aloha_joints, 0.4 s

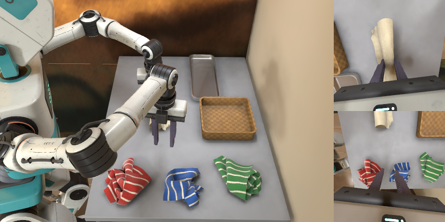R joints 129 42 -118 95 -62 88 -16, 467 -238 152, 0 -1 -100, 87 -49 0, 40. L joints 99 17 -98 76 -82 86 -49, 535 68 39, 4 -1 -100, -95 30 -4, 30. Torso joints 302. Base. Camera 249 -898 938, 24 69 -68, 95 -32 0
[1.721, 0.302, -1.702, 1.326, -1.438, 1.493, -0.861, 0.24, 2.257, 0.739, -2.067, 1.662, -1.088, 1.539, -0.275, 0.31, 0.302, 0.000, 0.000, 0.000]

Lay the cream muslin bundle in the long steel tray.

[1.751, 0.373, -1.687, 1.336, -1.445, 1.498, -0.920, 0.21, 2.257, 0.739, -2.067, 1.662, -1.088, 1.539, -0.275, 0.31, 0.302, 0.000, 0.000, 0.000]
